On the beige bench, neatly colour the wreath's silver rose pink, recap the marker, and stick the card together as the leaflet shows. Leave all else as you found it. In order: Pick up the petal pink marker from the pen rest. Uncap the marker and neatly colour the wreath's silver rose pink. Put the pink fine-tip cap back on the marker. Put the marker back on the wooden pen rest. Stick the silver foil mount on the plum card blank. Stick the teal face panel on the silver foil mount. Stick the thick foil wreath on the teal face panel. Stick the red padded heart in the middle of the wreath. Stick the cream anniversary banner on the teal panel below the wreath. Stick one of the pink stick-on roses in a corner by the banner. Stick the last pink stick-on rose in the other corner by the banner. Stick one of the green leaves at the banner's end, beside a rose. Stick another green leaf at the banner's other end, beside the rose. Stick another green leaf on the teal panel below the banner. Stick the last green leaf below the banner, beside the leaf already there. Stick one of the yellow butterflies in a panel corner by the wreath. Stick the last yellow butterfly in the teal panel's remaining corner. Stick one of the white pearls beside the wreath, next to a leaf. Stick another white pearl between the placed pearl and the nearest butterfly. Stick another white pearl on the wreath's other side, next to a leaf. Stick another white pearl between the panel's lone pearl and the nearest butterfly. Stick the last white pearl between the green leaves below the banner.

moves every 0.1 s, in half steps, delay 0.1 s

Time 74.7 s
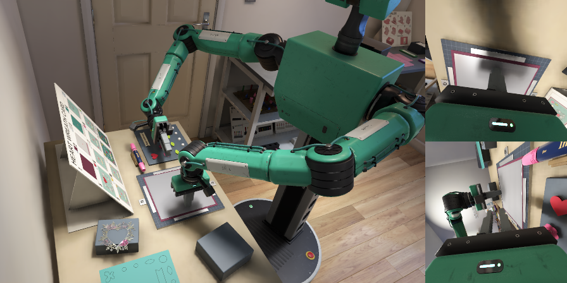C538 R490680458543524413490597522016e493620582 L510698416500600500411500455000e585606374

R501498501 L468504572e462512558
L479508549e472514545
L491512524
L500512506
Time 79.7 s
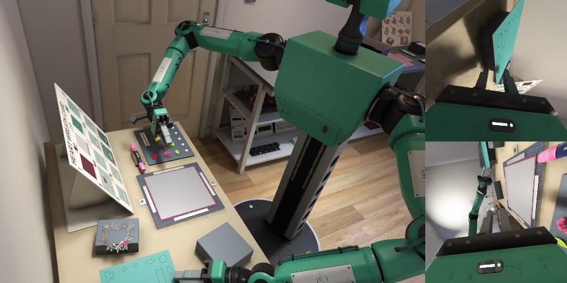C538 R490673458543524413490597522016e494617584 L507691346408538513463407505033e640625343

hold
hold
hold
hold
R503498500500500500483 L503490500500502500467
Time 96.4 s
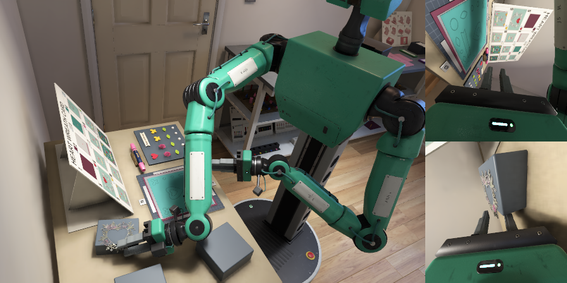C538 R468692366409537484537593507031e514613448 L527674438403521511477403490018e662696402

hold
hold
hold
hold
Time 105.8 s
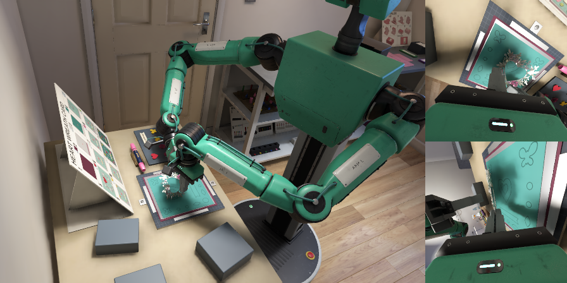C538 R507690438539544419481590539001e490635569 L506688421500600501428500570000e591648385

R508510483501500499500 L501534496
R507512484 L501540493
R504510493 L501534493
L503520497
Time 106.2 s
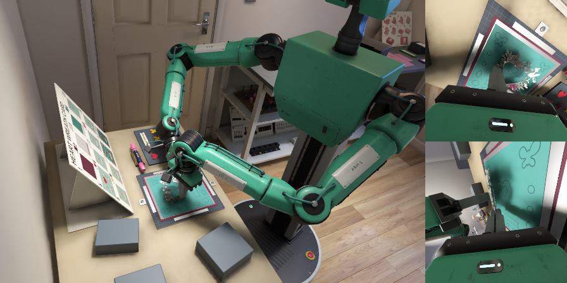C538 R508692435540544419482590540001e489637566 L506695419500600501428500570000e592651386

L503504500
hold
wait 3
R503498500500500500530 L503498500
hold
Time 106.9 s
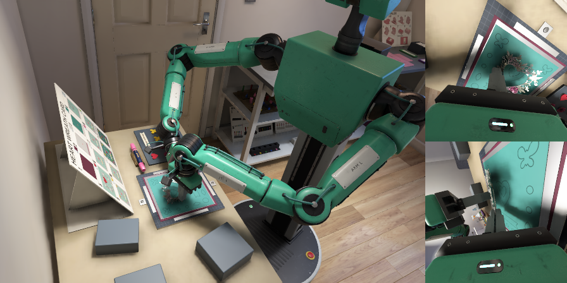C538 R508693435540544419482590540001e489637566 L506697419500600501428500570000e592652386

hold
hold
hold
hold
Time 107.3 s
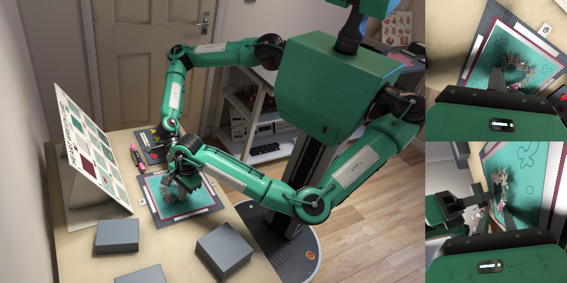C538 R508693435540544419482590540031e489637566 L506697419500600501428500570000e592652386

L503500500
L503504500
L503506500
L503506500
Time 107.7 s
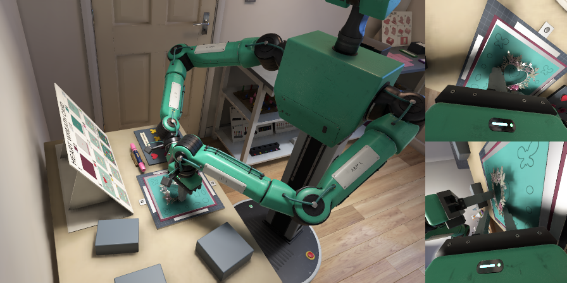C538 R508693435540544419482590540031e489637566 L506698419500600501428500570000e593652386

R500498506 L503504500
R496498513 L503502500
R492498520 L503502500
R492498523 L503504500
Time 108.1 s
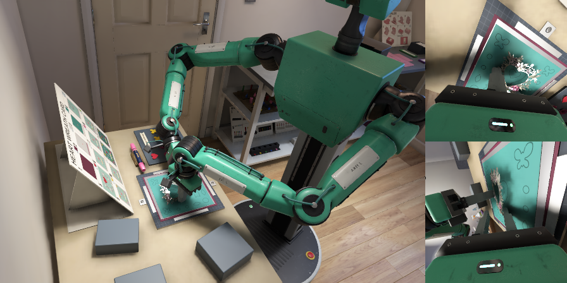C538 R507693437540544419482590540031e490637567 L506699419500600501428499570000e593653386

R491492524 L503504500
R492484523 L503504500
R491476521
R491468521
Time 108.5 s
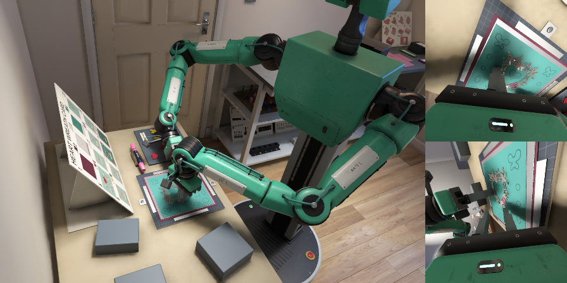C538 R504691442540544419482590540031e491634572 L506700419500600501428499570000e593653386

R495472517
R497486509
R501494501
hold
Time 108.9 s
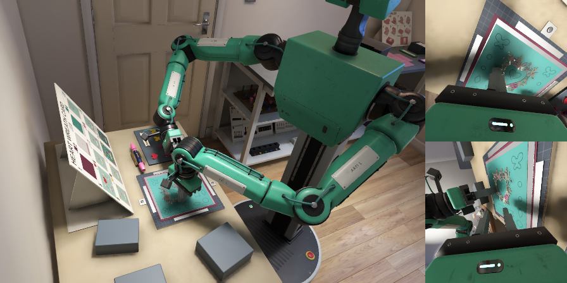C538 R503687445540544419482590540031e492630575 L506700419500600501428499570000e593653386

hold
R491486524 L503488508
R477472550 L505480521
R475468559 L506482547e485494516
R479472552 L508492565e481498526
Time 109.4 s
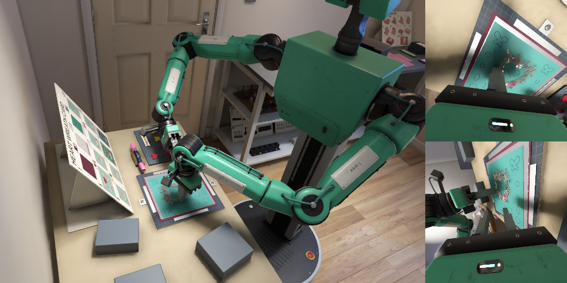C538 R500684450540544419482590540031e493626580 L506698421500600501428499570000e592653387

R490484529 L506502552
R499494507 L505508530
L503512511500500500500
L502512504
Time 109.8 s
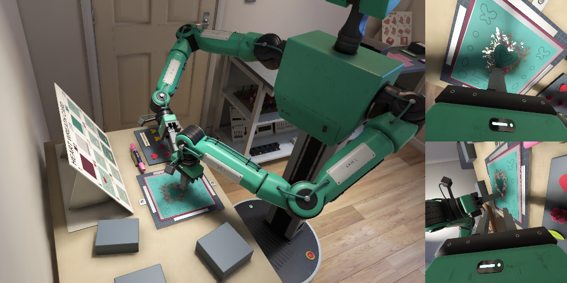C538 R497680457540544419482590540031e495621585 L507698432500600500428500570000e590653391

L503506503
hold
hold
L503502500
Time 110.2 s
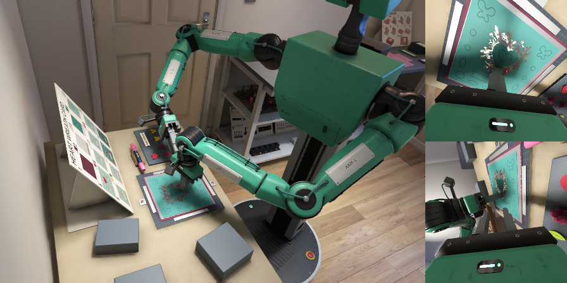C538 R497680457540544419482590540031e495621585 L507700433500600500428500570000e590654392

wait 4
L503488500
L503472500
L503446500
L503428500
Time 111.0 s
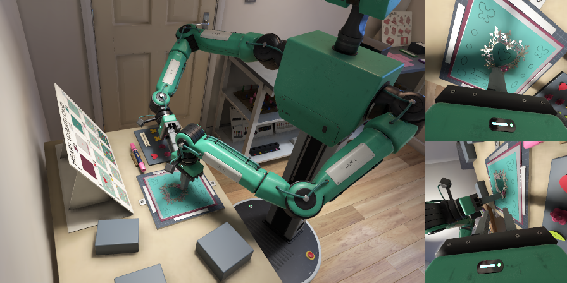C538 R497680457540544419482590540031e495621585 L507696433500600500428500570000e590653392

L503428500e483456484
L503442500e484450479
L504468498e490468488
L503488500
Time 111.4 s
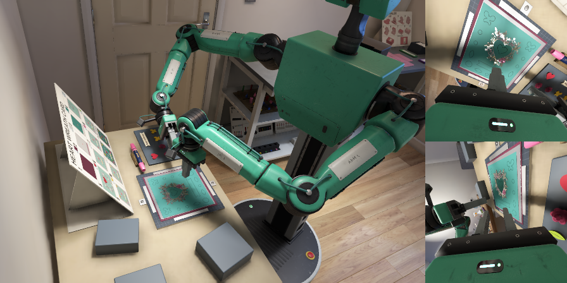C538 R497680457540544419482590540031e495621585 L507682433500600500428500570000e587645388

hold
hold
hold
B499495500
B498487500
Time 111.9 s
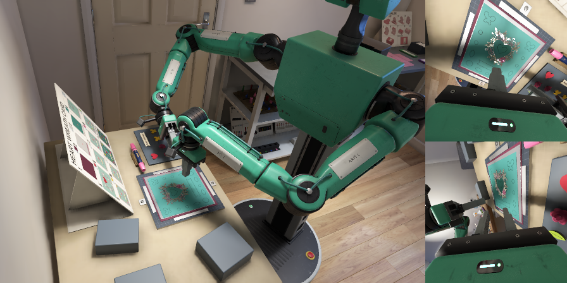C538 R497680457540544419482590540031e495621585 L507682433500600500428500570000e586644387

L502498504 B498478500
B497470500
B495462500
B494454500
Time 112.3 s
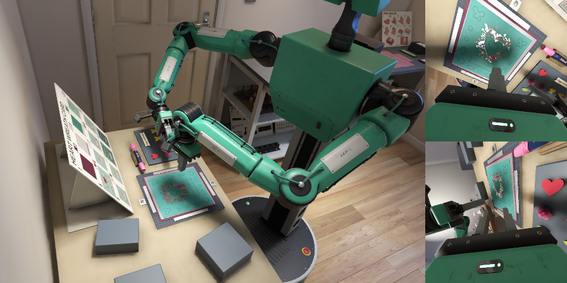C538 R491680464540544419482590540031e490621592 L501681440500600501428500570000e581644395

B493448500
B493444500
B493440500
B493438500
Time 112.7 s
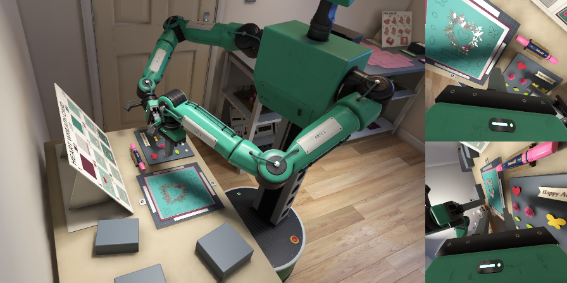C538 R478680482540544419482590540031e476621610 L488682458500600500428500570000e567644413

R503498500 B492436499
B492436499
B492439500
B493442500
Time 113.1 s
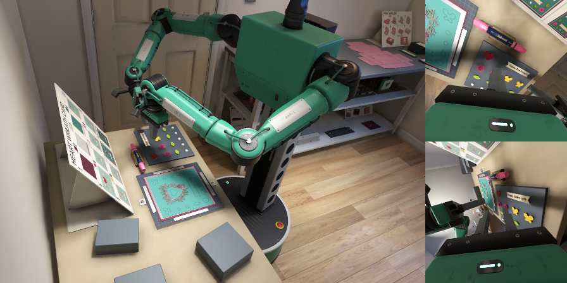C538 R460680505540544419482590540031e459621632 L470682480500600500428500570000e550644435

B493447500
B494452500
B495458500
B496465500
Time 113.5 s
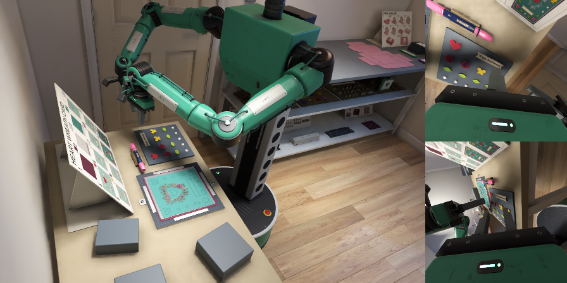C538 R446680524540544419482590540031e444621651 L456682499500600500428500570000e536644454

B497474500
B498483500
B499492500
hold
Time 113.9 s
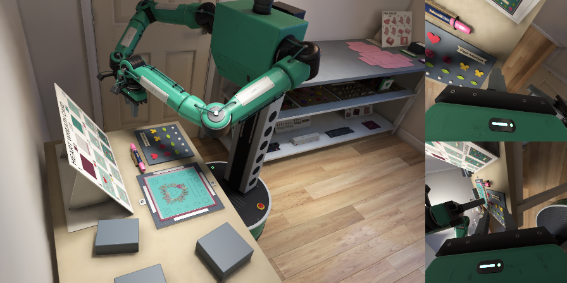C538 R438680534540544419482590540031e437621661 L448682509500600500428500570000e528644463

hold
hold
hold
hold
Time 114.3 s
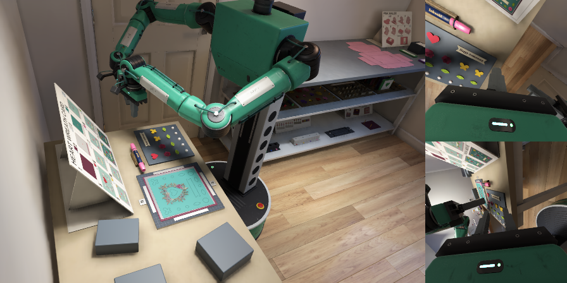C538 R438680533540544419482590540031e436621661 L448682509500600501428500570000e528644464

hold
hold
L519504480500480500500
L537510455500458500500
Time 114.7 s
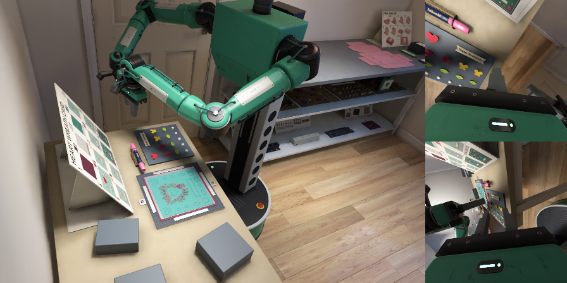C538 R438680534540544419482590540031e436621661 L448682509500600500428500570000e528644464

R503498500 L553518432500440500500e552516445
L564522417500426500500e566514433
L568522410500418500500e576526440
L570524412500416500500e579516440
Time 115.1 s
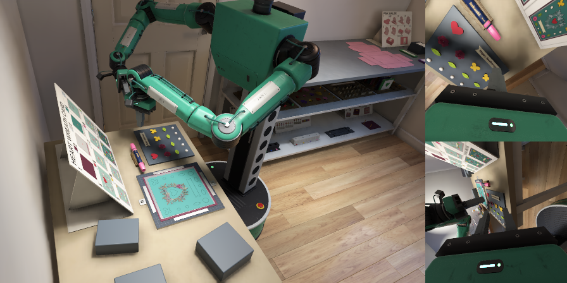C538 R438680534540544419482590540031e436621661 L458685495500600500406500533000e539648453

L568524413501418499500e580510444
L564522417501424499500e578518458
L550526438500442500500
L531524461500464500500
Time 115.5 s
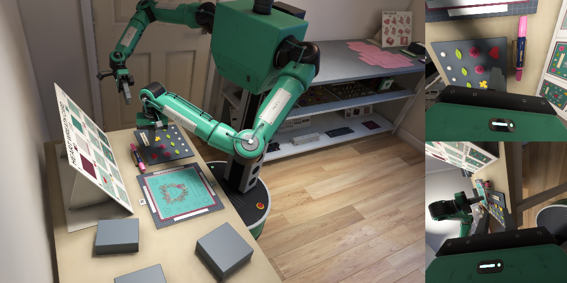C538 R438680534540544419482590540031e437621661 L473691476500600501404500472000e557652441

L516514483500482500500
L506504497
hold
hold
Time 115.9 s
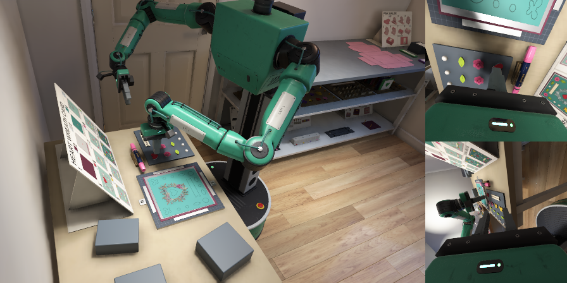C538 R438680534540544419482590540031e437621661 L477694471500600501410500456000e563655439

L497508500500498500537
L493518502
L494522503
L499520501
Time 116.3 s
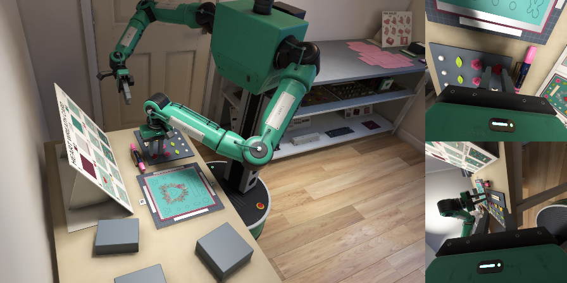C538 R438680534540544419482590540031e437621661 L476697471500600501411500455034e562656440

L503510500
L506502500
hold
hold
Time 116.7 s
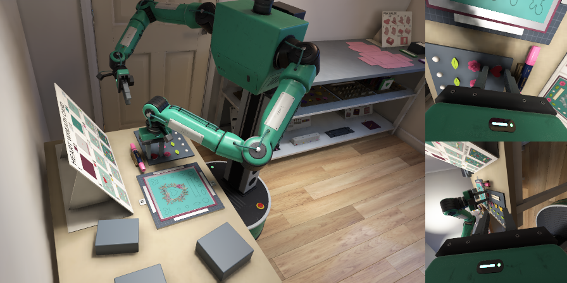C538 R438680534540544419482590540031e437621661 L475700471500600500411500455037e563657441

L501498501500500500486
hold
hold
hold
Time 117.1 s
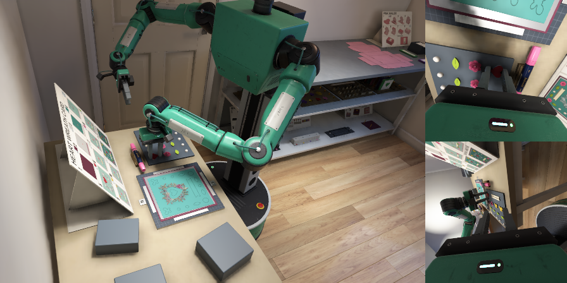C538 R438680534540544419482590540031e437621661 L475700471500600500411500455026e563657441

L503496500500500500496
L503484500
L504470496
L516460477
L528460452
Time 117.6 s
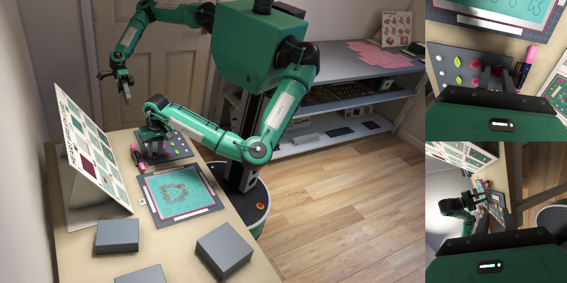C538 R438680534540544419482590540031e437621661 L475696471500600500411500455026e562656441

L544474424e551476460
L558490403500502500500e568478457
L562496396e575480461
L562498396e574480465
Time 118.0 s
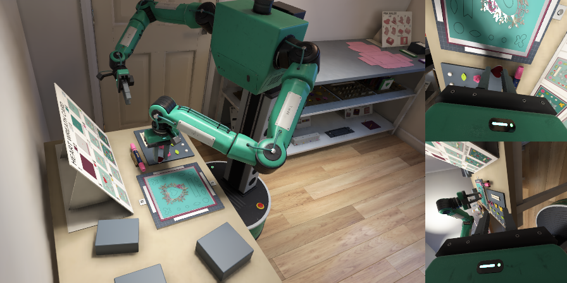C538 R438680534540544419482590540031e436621661 L484691456500600500410500455026e573652433

L561498398500502500500
L556498402
L544508427
L530518457499500499500
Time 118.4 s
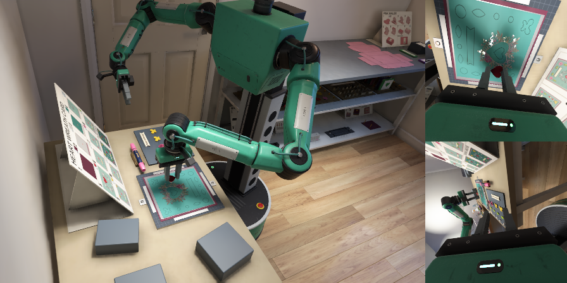C538 R438680534540544419482590540031e437621661 L497691433500600501410500457026e589647426

L514514480
hold
L501498501
hold
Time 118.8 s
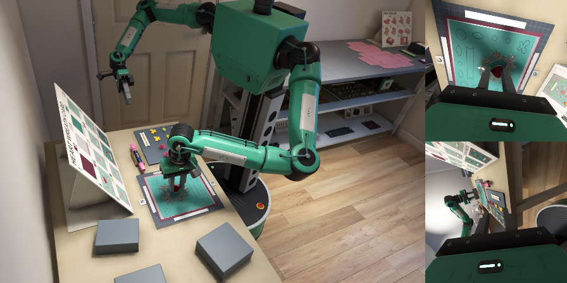C538 R438680534540544419482590540031e437621661 L500694427500600500410500457026e593647425

L501500501
L496512504
L492522506
L495522506
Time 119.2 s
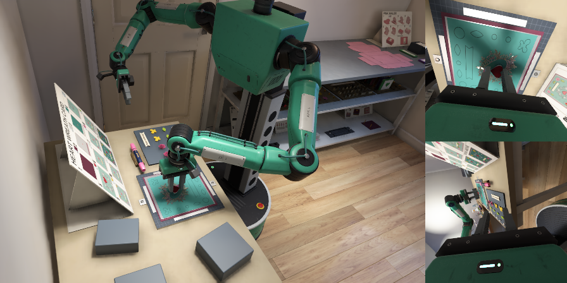C538 R438680534540544419482590540031e437621661 L500696428500600500410500457026e592648426

L500518503
L503510500
hold
hold
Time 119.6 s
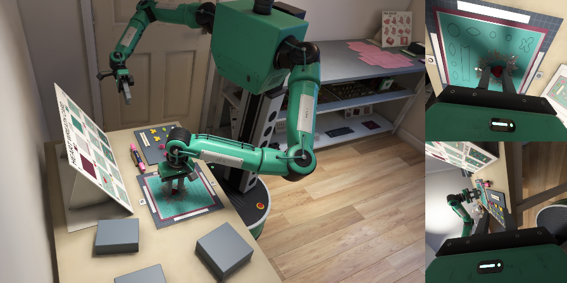C538 R438680534540544419482590540031e437621661 L499699428500600500410500457026e592650427

L503500500500502500510
L503500500500502500506
L503496500
L503488500
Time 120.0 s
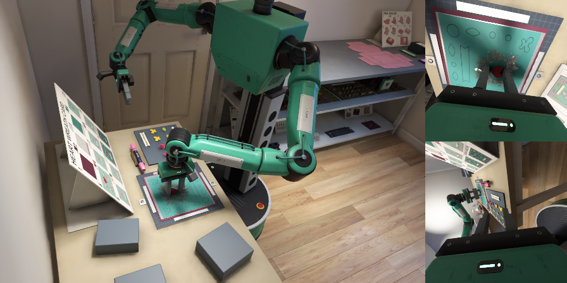C538 R438680534540544419482590540031e437621661 L499699428500600500410500457032e592650427

L504480501
L507484504
L513492507
L522498509
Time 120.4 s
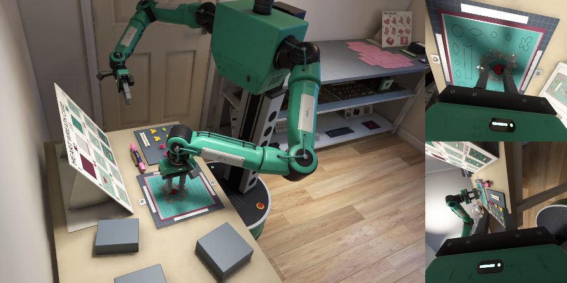C538 R438680534540544419482590540031e437621661 L500696429500600500410500457032e592649426

L526500511e521496495
L520502508
L510504504
L504508501
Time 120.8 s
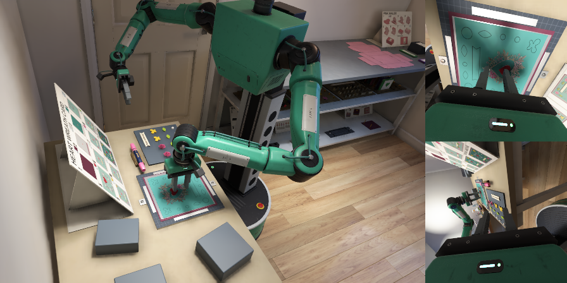C538 R438680534540544419482590540031e437621661 L504696430500600500410500457032e596648425

L503508500
L501506501
L501504501
hold
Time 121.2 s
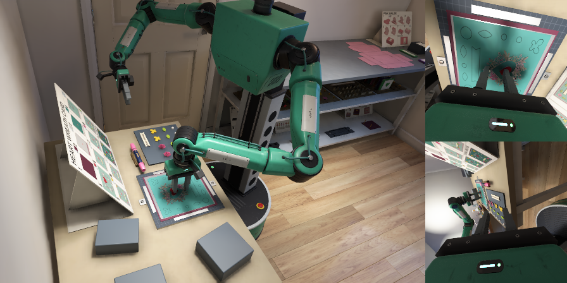C538 R438680534540544419482590540031e437621661 L504698430500600500410500457032e596649426

L503502500
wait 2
L503488500
L499474504
L485468524
